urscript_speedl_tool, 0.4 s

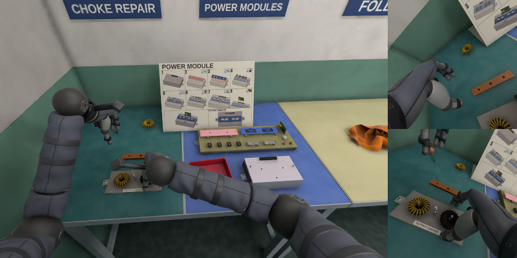R -163 534 374, -33 94 3, -7 -6 100, 73, tips 15 2 125, 23 89 125, 6 91 126, -10 41 66, -21 39 60. L -289 437 480, 0 100 -1, 7 -1 -100, 55, tips 15 -12 125, 24 -82 126, 7 -81 125, -10 -40 66, -21 -39 59. Base. Camera 1386, 0 65 76, 100 0 0

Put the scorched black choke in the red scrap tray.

speedl(in_tool([-0.007, -0.002, 0.023, 0.00, 0.00, 0.00]), a=5) # right
rq_move(90) # right
set_thumb([0.000, 0.010, 0.000]) # right
set_index([0.000, -0.016, 0.000]) # right
set_middle([0.000, -0.016, 0.000]) # right
set_ring([0.000, 0.000, 0.000]) # right
set_little([0.000, 0.000, 0.000]) # right
speedl(in_tool([0.000, 0.000, 0.000, 0.00, 0.00, 0.00]), a=5) # left
rq_move(109) # left
set_thumb([0.000, 0.000, 0.000]) # left
set_index([0.000, 0.000, 0.000]) # left
set_middle([0.000, 0.000, 0.000]) # left
set_ring([0.000, 0.000, 0.000]) # left
set_little([0.000, 0.000, 0.000]) # left
set_base([0.000, 0.000, 0.000])
